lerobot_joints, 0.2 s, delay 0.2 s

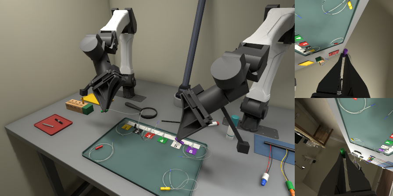R joints 18 -11 123 22 61 -69, 412 -138 144, 45 66 -61, -83 6 -55, 7. L joints 18 -8 123 21 57 -71, 408 123 129, 38 -70 -60, 85 0 53, 7. Camera 751 217 422, -77 -44 -46, -49 87 -1
{"right_j1.pos": 17.8, "right_j2.pos": -10.6, "right_j3.pos": 122.9, "right_j4.pos": 21.8, "right_j5.pos": 60.9, "right_j6.pos": -69.1, "right_grip.pos": 9, "left_j1.pos": 18.4, "left_j2.pos": -7.8, "left_j3.pos": 123.5, "left_j4.pos": 20.5, "left_j5.pos": 56.7, "left_j6.pos": -71.1, "left_grip.pos": 9}

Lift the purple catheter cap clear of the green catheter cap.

{"right_j1.pos": 19.5, "right_j2.pos": -15.7, "right_j3.pos": 140.8, "right_j4.pos": -6.7, "right_j5.pos": 65.6, "right_j6.pos": -73.7, "right_grip.pos": 5, "left_j1.pos": 20.2, "left_j2.pos": -12.3, "left_j3.pos": 140.8, "left_j4.pos": -8.0, "left_j5.pos": 61.7, "left_j6.pos": -75.4, "left_grip.pos": 4}
